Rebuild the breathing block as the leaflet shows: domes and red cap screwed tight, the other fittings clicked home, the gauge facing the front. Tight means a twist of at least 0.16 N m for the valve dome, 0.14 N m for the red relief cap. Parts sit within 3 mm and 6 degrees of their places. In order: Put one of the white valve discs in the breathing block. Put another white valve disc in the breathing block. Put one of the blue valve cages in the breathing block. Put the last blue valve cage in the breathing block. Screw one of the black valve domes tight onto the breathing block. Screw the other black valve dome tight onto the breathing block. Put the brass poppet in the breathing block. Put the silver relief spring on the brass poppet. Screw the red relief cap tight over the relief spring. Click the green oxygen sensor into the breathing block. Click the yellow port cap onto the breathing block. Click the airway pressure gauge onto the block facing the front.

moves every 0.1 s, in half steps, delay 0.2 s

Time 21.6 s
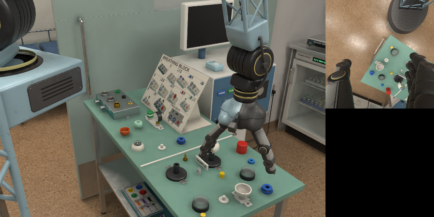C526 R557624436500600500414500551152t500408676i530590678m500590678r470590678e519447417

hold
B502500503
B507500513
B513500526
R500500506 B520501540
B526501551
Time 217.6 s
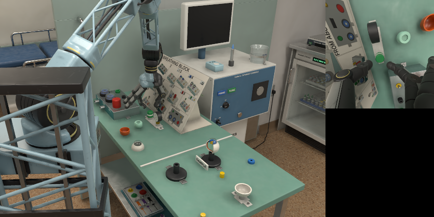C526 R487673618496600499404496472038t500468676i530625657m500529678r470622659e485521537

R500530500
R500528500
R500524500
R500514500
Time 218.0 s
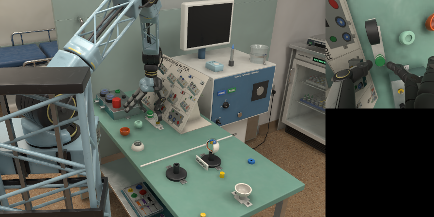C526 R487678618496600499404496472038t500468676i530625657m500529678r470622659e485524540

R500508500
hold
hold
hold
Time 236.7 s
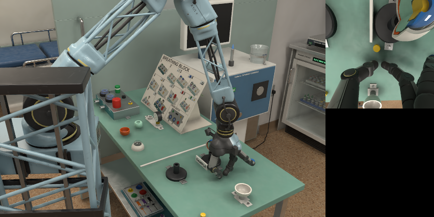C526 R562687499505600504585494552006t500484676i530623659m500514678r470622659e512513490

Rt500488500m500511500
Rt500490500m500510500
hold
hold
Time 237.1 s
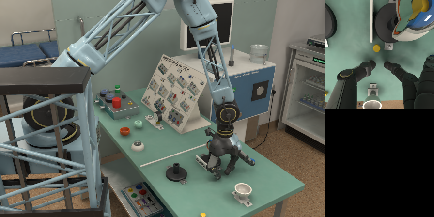C526 R562687499505600504585494552025t500475676i530623659m500523678r470622659e512513490

hold
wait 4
R500490500
R500478500
R500460500500498500500
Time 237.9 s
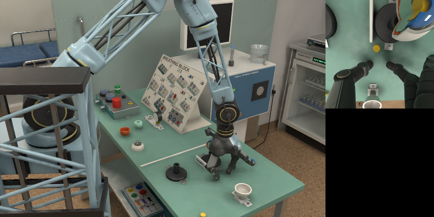C526 R562687499505600504585494552035t500470676i530623659m500528678r470622659e512513490

R498446500500496500500
R500428504500490500500
R498428506498486502500
R498470504498488502500
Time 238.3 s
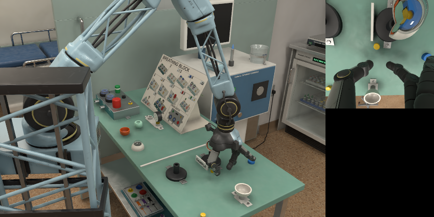C526 R562680499505600504585494553035t500470676i530623659m500528678r470622659e507508489

R498522498498492502500
R502542494500496500500
R502532496
R500514498
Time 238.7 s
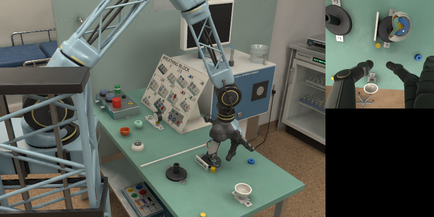C526 R562674500504600503580495559035t500470676i530623659m500528678r470622659e503504488

hold
R500502500
hold
R498500500
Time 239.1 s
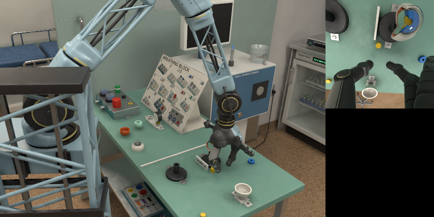C526 R562678499505600503580494560035t500470676i530623659m500528678r470622659e506507488

hold
hold
hold
hold
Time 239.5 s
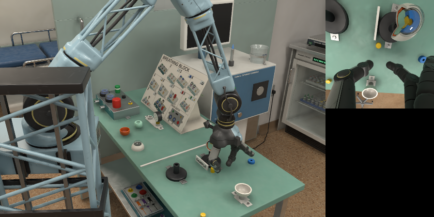C526 R562678499505600503580494560035t500470676i530623659m500528678r470622659e506507488

hold
R504490502
R508480504500498500500
R512472509500482500500
R512470509500464500500
R514468509500444500500
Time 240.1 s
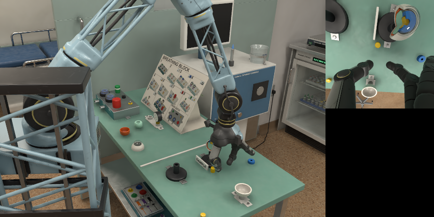C526 R563676500505600503580494560035t500470676i530623659m500528678r470622659e505506488

R514466507500432500500
R512464509500420502500
R508464508500412502500
R504464508502408500500
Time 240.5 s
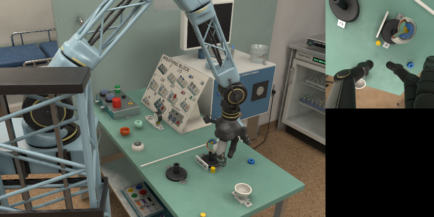C526 R565670501503600504554494584035t500470676i530623659m500528678r470622659e504503483

R500466508502406500500
R494468508500406500500
R487474509500408500500
R479486509500408500500
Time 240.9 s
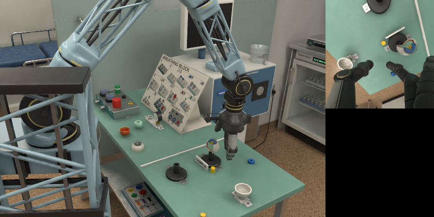C526 R566663503500600506494494600035t500470676i530623659m500528678r470622659e504500472

R474500506500408502500
R472514506500408502500
R474524506500408502500
R478530505502408500500
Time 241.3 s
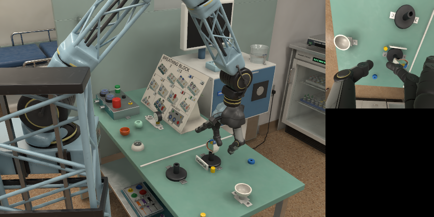C526 R562660505497600504435495575035t500470676i530623659m500528678r470622659e504500465

R480534507502408500500
R484536505500414500500
R486540507500424500500
R490544507500446500500
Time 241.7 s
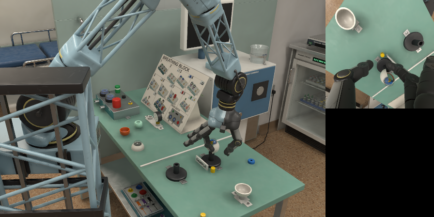C526 R558665506495600501402495520035t500470676i530623659m500528678r470622659e509504460

R490546505500466500500
R494540506500484500500
R496530504
R498516500
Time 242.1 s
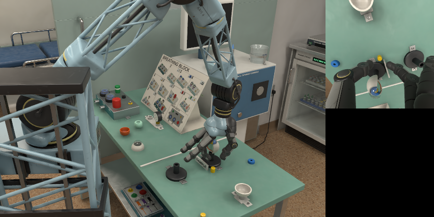C526 R555674507495600499402495479035t500470676i530623659m500528678r470622659e515510459

R498508500
hold
hold
hold
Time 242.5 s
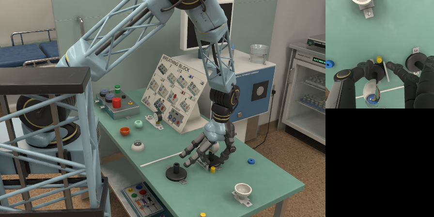C526 R555678507495600499403494477035t500470676i530623659m500528678r470622659e517512460

R498504504
R498510508
R497518510
R499522510
R498524506
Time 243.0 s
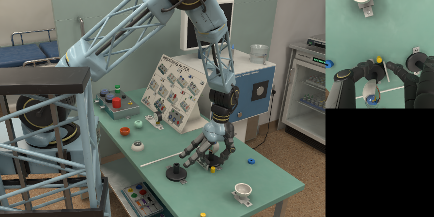C526 R555679508495600499403495477035t500470676i530623659m500528678r470622659e517513461

R498526502
R500524498
R500518500
R500510500m500499500
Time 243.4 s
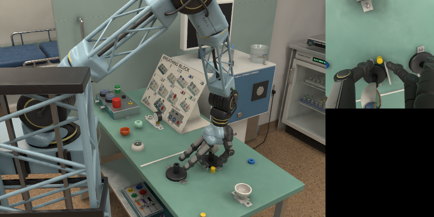C526 R554684509495600499403494477035t500470676i530623659m500528678r470622659e520516464

R498510502
Rm500498500
Rt500498501
R498508500
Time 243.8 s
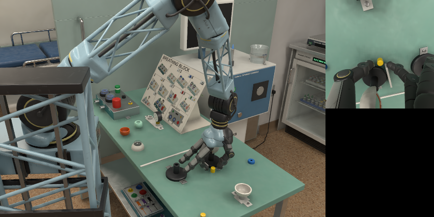C526 R555686509496600499403495477035t500471675i530623659m500529678r470622659e521517465

Rt500497501m500497499
hold
Rt500501501i500502498m500499500r500503497
Rt500505501
Rt500509501
Rt500511501r500503497
Rt500502500m500497499
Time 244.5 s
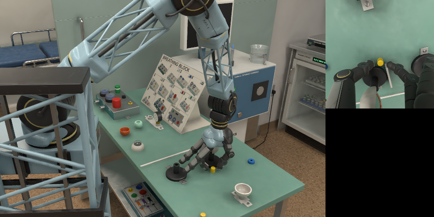C526 R555686509496600499403496477035t500472675i530622660m500530678r470622660e520517465

Rt500510495i500501499m500476492r500501499
Rt500521488i500498502m500457480r500498501
Rt500531483i500494505m500446469r500495504
Rt500527486i500492506m500453472r500493505
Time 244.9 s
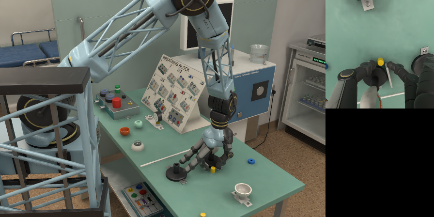C526 R555686509496600499403496477027t500478675i530621660m500529678r470620661e521517465

Rt500527486i500491506m500457475r500495504
Ri500493505m500461476r500497502
Rt500523488i500492505m500467480r500499500
Rt500489506i500514489m500512508r500516487
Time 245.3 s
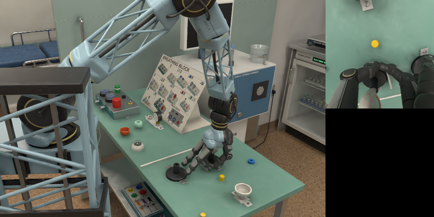C526 R555687509495600499403495477000t500490670i530613667m500506670r470609669e521518464

Rt500493506m500509508
Rt500493504m500508505
Rt500512495i500501499m500485493r500506494
R500500500t500527486i500494505m500466479r500499501
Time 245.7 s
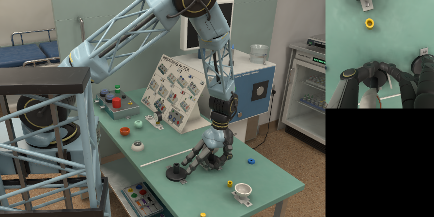C526 R555687509495600499403495477000t500486674i530619662m500508674r470615665e521518464

Rt500531482i500493506m500460472r500494505
Rt500528484i500492506m500463475r500493505
Rt500526484i500492506m500464475r500493505
Ri500492506m500465475r500494504
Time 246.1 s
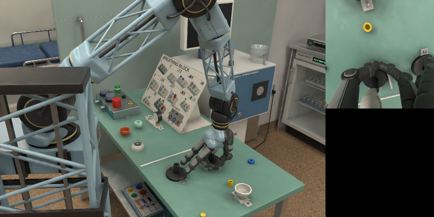C526 R555687509495600499403495477000t500489673i530619662m500505673r470617663e521518464

Rt500492503i500504497m500512506r500504497
Rt500491503i500511491r500511491
Ri500509492m500512505
Rt500495501i500509492r500510491
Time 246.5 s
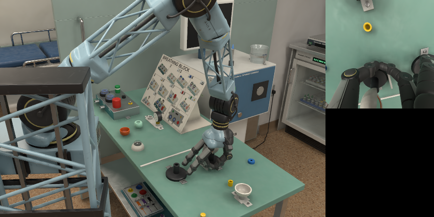C526 R555687509495600499403495477000t500488673i530612668m500506673r470611668e521518464

Rt500499501m500506502r500506495
R498500502
Rm500502501
Rt500504498i500500501m500492497r500499501
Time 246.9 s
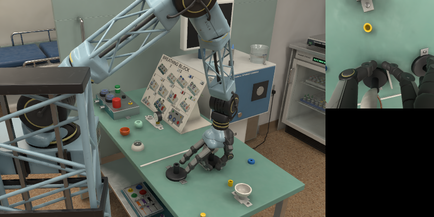C526 R555687509495600499403495477011t500481675i530623658m500515678r470623658e521518464

Rt500516492i500495504m500474487r500494505
Rt500526487i500493506m500462477r500493506
Rt500521489i500493506m500470482r500493506
Rt500516492i500492506m500477487r500492506
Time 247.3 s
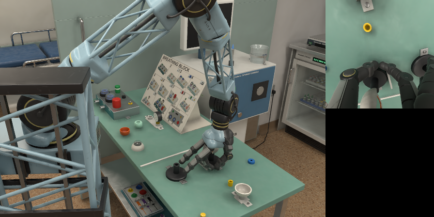C526 R555687509495600499403495477000t500487673i530622659m500505674r470622659e521518464

R500496500t500492503i500506495m500513505r500506495
R500488500t500489503m500516505
R500476500t500486503m500519504
R498458500t500488501m500517502
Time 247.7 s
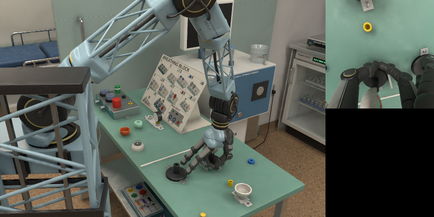C526 R555686509495600499403495477000t500486674i530619662m500507675r470619662e521518464

R500444496494502500500t500492501m500513501
R507436482480512499500m500506500
R516440469462522498500m500501500e466468560
R525458453448532499500m500498500e485496581
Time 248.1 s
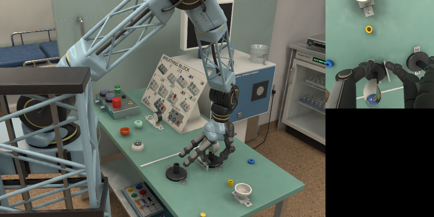C526 R555677508495600496403494478030t500473676i530624657m500527678r470625657e517513463

R533482442442536499500e511530591
R540512440442534501500e535562588
R541532450450528503500e548578575
R536544462468518504500
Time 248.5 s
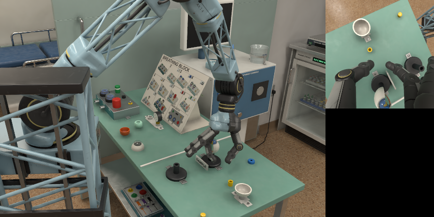C526 R560670498492593465400492502031t500472676i530625657m500526678r470625657e514511475

R530544474482510501500
R519534485
R512524495
R506512498
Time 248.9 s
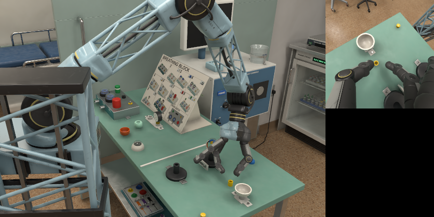C526 R567678490485585449402492516030t500472676i530625657m500526678r470625657e522524485

R502506498
hold
hold
hold
R500502500
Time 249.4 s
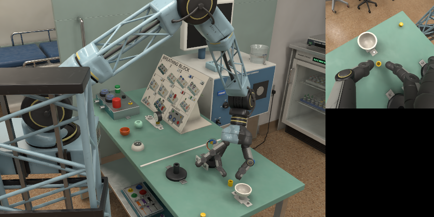C526 R568680490485584448402492515030t500472676i530625657m500526678r470625657e524528487

R502508500
R502514498
R502516498
R500518498
R500518500
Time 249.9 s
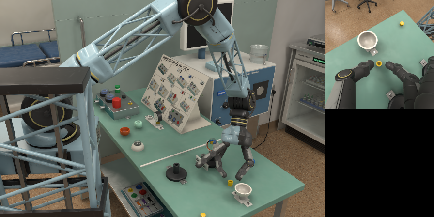C526 R569682490485584448402492515030t500472676i530625657m500526678r470625657e525529487

R500516500
R500512500
R500510500
R500508500
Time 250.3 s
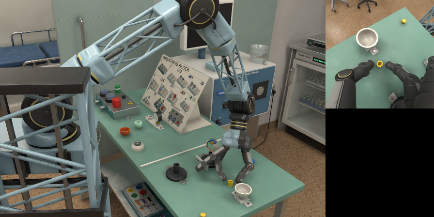C526 R569685490485584448402492516030t500472676i530625657m500526678r470625657e526531488

hold
hold
hold
R500500500t500504500m500496500
